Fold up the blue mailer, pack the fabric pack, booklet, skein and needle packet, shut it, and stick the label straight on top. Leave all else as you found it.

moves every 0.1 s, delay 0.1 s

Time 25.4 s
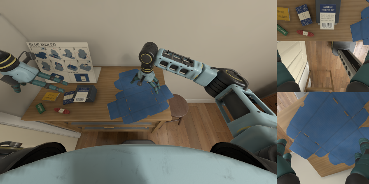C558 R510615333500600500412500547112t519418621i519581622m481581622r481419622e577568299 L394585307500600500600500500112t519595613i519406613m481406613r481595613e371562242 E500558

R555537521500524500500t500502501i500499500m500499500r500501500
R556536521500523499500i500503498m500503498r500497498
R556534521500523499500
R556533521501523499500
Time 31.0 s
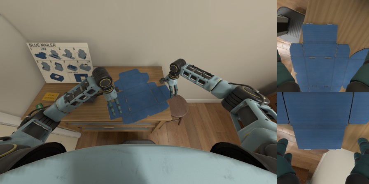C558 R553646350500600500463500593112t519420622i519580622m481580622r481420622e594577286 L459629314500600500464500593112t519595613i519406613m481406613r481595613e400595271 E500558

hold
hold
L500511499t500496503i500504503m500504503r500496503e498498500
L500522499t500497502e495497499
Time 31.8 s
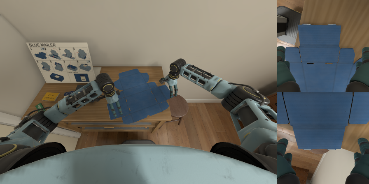C558 R553646350500600500463500593112t519420622i519580622m481580622r481420622e594577286 L459640314500600500463500593112t519586619i519417621m481417621r481584621e398595269 E500558

L500520499t500495503i500503501m500503501r500497501
Lt500494504i500508505m500508505r500491505
L500502499t500497502i500502501m500502501r500498501
Lt500493503i500511505m500511505r500488506
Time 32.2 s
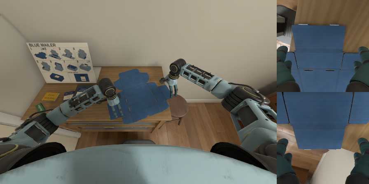C558 R553646350500600500463500593112t519420622i519580622m481580622r481420622e594577286 L459647314500600500464500593112t519580623i519422623m481422623r481578623e399596268 E500558

Lt500500499i500498499m500498499r500502499
R499500498 L499500498t500501499
R496503494500501500500 L496504495
R493508489 L493508490
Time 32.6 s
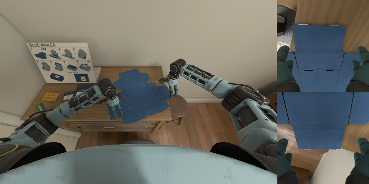C558 R553647349500600500463500593112t519420622i519580622m481580622r481420622e594577286 L459647314500600500464500593112t519579622i519421623m481421623r481579623e398596267 E500558

R492511487 L491511488
R492514487 L492513488
R495516491 L495516492
R497517495 L497518495
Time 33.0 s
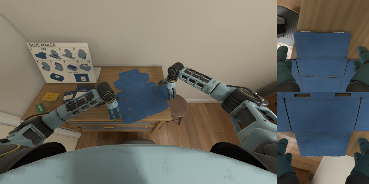C558 R550652346500600500464500593112t519420622i519580622m481580622r481420622e594580285 L456652310500600500463500593112t519580622i519420623m481420623r481580622e396596264 E500558

R499513498 L499513498500501500500
L499506499
L495501498500503500500
R500500497t500501501i500497502m500497502r500503502 L491501496500505500500m500501500
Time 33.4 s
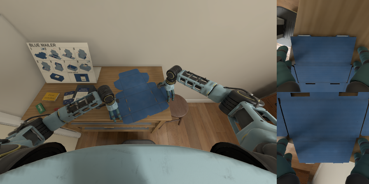C558 R550655346500600500464500593112t519420622i519580622m481580622r481420622e593581285 L456655310500600500464500593112t519580622i519420623m481419622r481580622e396596263 E500558

R499500487500502499500t500505502i500492504m500492504r500508504 L486501494500507500500
R498500475500505499500t500507504i500489506m500489506r500510506 L483501492500509500500
R496501464500507500500t500505503r500508504 L481500490500510500500t500500501m500502501
R494502459500509500500i500493503m500494503r500504502 L481500489499510500500r500499501
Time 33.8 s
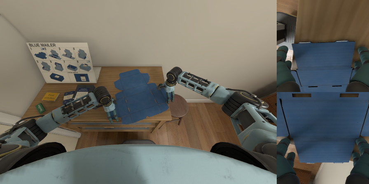C558 R549654339500600501468499595112t518425625i519575625m481574625r481428627e597581281 L450655308500600501475499597112t518581622i519420623m481420622r481581622e391593260 E500558

R492503456499510500500t500500501i500498501m500498501r500499499 L482500489499510500500m500500501
R490503455499511500500t500501501r500498500 L483500489499510500500
R489503455499511500500t500500501i500500501m500501500r500498499e513501485 L485500491499509500500i500505502m500504502r500494503
R489503456499510500500r500498499e511500487 L488500493499507500500t500494503i500513506m500512505r500487506
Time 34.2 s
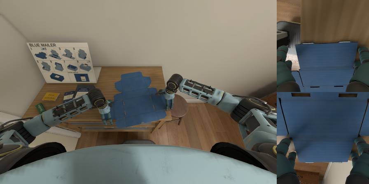C558 R547654326500600501479499598112t518424625i519575625m481574625r481427626e601582277 L445655305500600501485499599112t518581622i519420623m481420623r481581622e386589258 E500558

R489503460499509500500t500498498i500502499m500503499r500496498 L492500496499505500500t500489505i500520508m500520508r500479509
R491503467500508500500i500502499m500503499 Lt500487505i500515506m500516506r500482507
R495503478t500502501i500498501m500498501r500501501 Lt500489506i500510505m500511505r500485508
R497502489t500501501i500497502m500498501r500501501 Lt500494504m500505503r500488507
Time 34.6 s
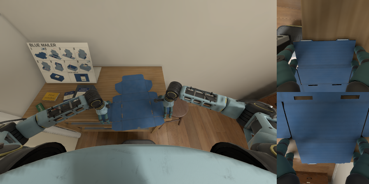C558 R543654314501600501490499600112t518422624i519580623m481579624r481423624e605582272 L442654304500600501492499600112t518573626i519433629m481432628r481575625e383586256 E500558

Rt501502502m500497502 L501503499499499500500t500501501i500498501m500496500r500496503
Rr500501501
Lr500496502
hold
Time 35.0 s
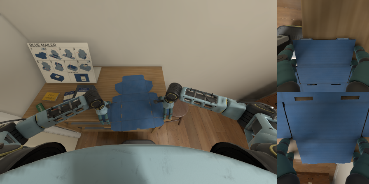C558 R543654313500600500491500600112t518423625i519579623m481578624r481423625e605582272 L442655304500600502491498600112t518575626i519430629m481428628r481575626e383586256 E500558

R499502498500500500500
hold
R500503499500501500500 L500502502 B499499503
R501503500 L501502506498502500500 B497497507
R502502500500503500500 L502503511498503500500 B494494512
R503502501500504500500 L503503514498503500500 B492493516
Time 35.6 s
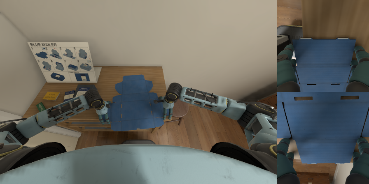C558 R543654313500600500491500600112t518423625i519579623m481578624r481423625e605582272 L443655305500600502491498600112t518575626i519430629m481428628r481575626e384587256 E500558

R504503501500504500500 L504502517498504500500 B491492518
R504503502500504500500 L504502518498504500500 B491491519
R504503502500504500500 L504502518498504500500 B491490520
R505502501500504500500 L504502517498504500500t500499500i500496497m500498498r500498501 B492491519
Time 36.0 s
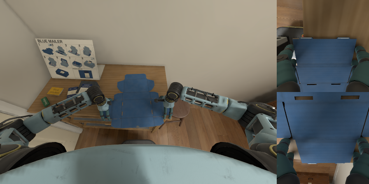C558 R544654314500600500496500600112t519423625i519579623m481578624r481423625e606582271 L444655311500600502496498600112t518576625i519430629m481428628r481576625e387589260 E500558

R504502501500504500500 L504502514498504500500t500497501i500501500m500501500r500495503 B493493515
R503503501 L503502511t500503497i500493495m500493495r500502498 B495495511
L502502507i500492495 B497497506
L501502503499501500500
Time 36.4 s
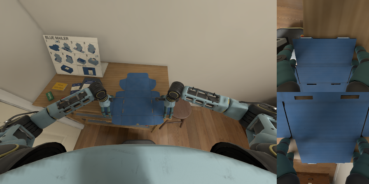C558 R546654315500600500501500600112t519423625i519579623m481578624r481423625e606581271 L445655317500600501501499600112t518578624i519427627m481425626r481577624e390590264 E500558

Lr500501499
L500501500
Li500499499
hold
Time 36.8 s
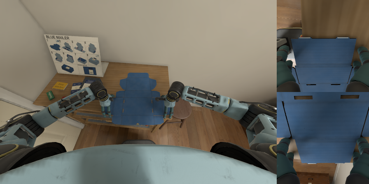C558 R546654315500600500501500600112t519423625i519579623m481578624r481423625e606581271 L445655317500600501502499600112t518580622i519421623m481421623r481580623e390590264 E500558

hold
R500493500 L500492500500500500500t500499501
R500486501500501501500 L502485497t500493504i500507504m500507504r500492504
R500482507501508504500 L512477482t500486507i500519509m500519509r500480509
R500483512502516508500t500504502i500495503m500496502r500504502 L523475464501500500500t500480509i500530511m500530511r500470511
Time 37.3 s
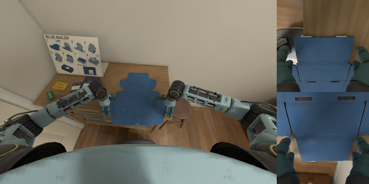C559 R546650315498600500504500600112t519424625i519577625m481576625r481424625e607580270 L446651315500600501502499600112t518573626i519427627m481427626r481573626e389589263 E500558

R499486517502521511500t500507503i500491504m500490504r500510504 L534482451505500500500t500500501i500500501m500500501r500501501
R498488520502523513500t500505503i500496503m500494503r500505503 L540492447510500500500t500503500i500495499m500495499r500505499
R498490521501523513500t500503502i500496502r500503502 L544505449519500500500i500490497m500490497r500510497
R499492521500522513500t500502502i500498502m500499502r500501502 L546513453529500500500t500498501i500499500m500499500r500501500
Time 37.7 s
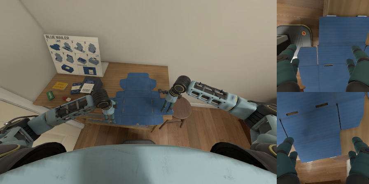C558 R545646322485599504530501595112t519430629i519571628m481570628r481430628e609579269 L459647298499599513502487599112t518570629i519432630m481432630r481568630e390592260 E500558

R498492521499522514500t500503502i500496502m500498501r500503502 L545514461540500500500t500496502r500498501
R498492521499522514500t500504502i500491502m500492502r500506502 L542510467547500499500i500502501m500502501
R498491522498523514500t500505502i500495502m500495502r500506502 L537501471551500499500r500499501
R498491522497522514500t500510501i500493501m500492501r500511501 L533492471552500499500m500501501
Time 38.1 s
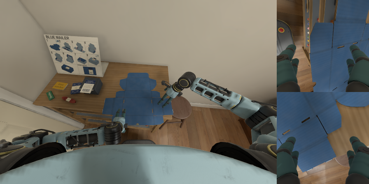C558 R544643330470595508554510583112t519434631i519564631m481564630r481435631e609579268 L473651288499579561502439579112t518566631i519434631m481434630r481566631e398603250 E500558

R498492522496521514500t500505500i500494500m500493500r500506500 L531483469553501499500
R498492522496521514500t500509499i500490500m500489500r500510500 L529480467554501499500
R498493521495520515500t500504500i500495500m500495500r500504500 L524487469554501499500e540520469
R497493521494520515500t500509500i500495500m500495500r500505500 L518497475550501499500e539516465
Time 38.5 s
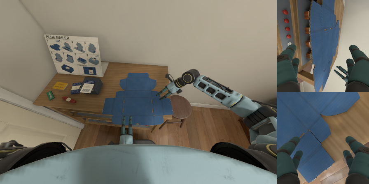C558 R543641338458590512569523568097t519443631i519556631m481556631r481444631e608580268 L483644279499535594501406535112t518566631i519434631m481434631r481566631e407610243 E500558

R497494521493520515500t500505500i500495500m500495500r500504500 L511503495534501500500e526510477
R497496521492520515500t500509500i500490500m500495500r500510500 L505503518517501500500
R497498521492519516500t500505500i500495500m500495500r500504500 L500498533505501500500
R497500521491519516500t500505500i500491500m500495500r500509500 L498493534
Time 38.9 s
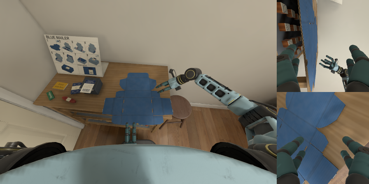C558 R542639347443581516577546544079t519453631i519548631m481550631r481451631e606583270 L487644281500496600500400496112t518566631i519434631m481434631r481566631e417615236 E500558

R498501520490518516500t500505500i500495500m500495500r500504500e491507505 L498481524
R498502518490517516500i500490500m500489500r500510500 L499469512
R498504517489516516500t500505500i500495500m500495500r500504500 L499461505
R497507518489516516500t500505500i500495500m500495500r500504500 L500458503
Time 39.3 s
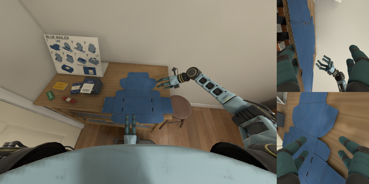C558 R541639354432571519573565520066t519458631i519540631m481542631r481459631e602586271 L487635288501497600500400497112t518566631i519434631m481434631r481566631e414613239 E500558

R497509519488516516500t500505500i500497500m500495500r500504500 L500458505
R497510519487516517500t500504500i500492500m500492500r500508500 L499458506e493497507
R497511518486515517500t500512498i500480497m500479497r500520497 L499458507
R496510516487513515500t500504500i500495500m500494500r500505500 L499460506
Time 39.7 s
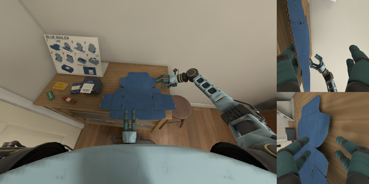C558 R540643361422558522559581495050t519465631i519532631m481533631r481467631e595590275 L487620290501497600500400497112t518566631i519434631m481434631r481566631e411612241 E500558

R487507510491508510500t500498500i500505500m500504500r500496500 L499472504
R476503504t500494501
R468501500
R466500499
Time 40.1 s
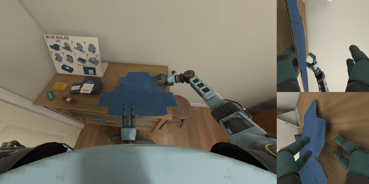C558 R535644364418553523551585485055t519464631i519535631m481535631r481465631e589592278 L487613291501497600500400497112t518566631i519434631m481434631r481566631e410612241 E500558

R466500499
R468499500 L500502499
R477499499 L500515496
L500529494
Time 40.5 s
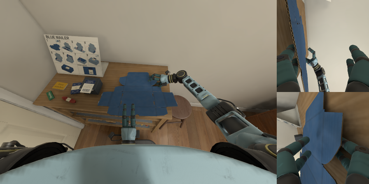C558 R523645364419553523551585485057t519463631i519536631m481537631r481464631e586594279 L487613291501496600500400496112t518566631i519434631m481434631r481566631e410612241 E500558

L500539492
R500499499 L500542491
L500543492
L499544493e510504499
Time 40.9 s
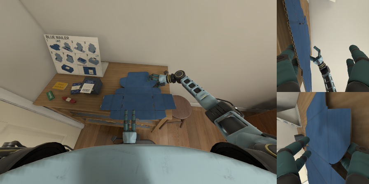C558 R522645364419553523551585485057t519463631i519536631m481537631r481463631e585594279 L487627289501496600500400496112t518566631i519434631m481434631r481566631e412612240 E500558

L499544495
L501543498496500500500i500500501
L509538505484500500500
L518532513469500500500
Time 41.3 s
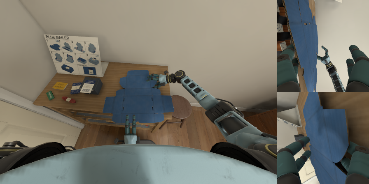C558 R522645364419553523551585485057t519463631i519537631m481537631r481463631e585594279 L488644288500501600500400501112t518566631i519434631m481434631r481566631e417614239 E500558

L525528518459500500500
L527527520455501500500e513503506
Rm500500501 L527527520455501500500e519504510
L526526518458501499500e523504514
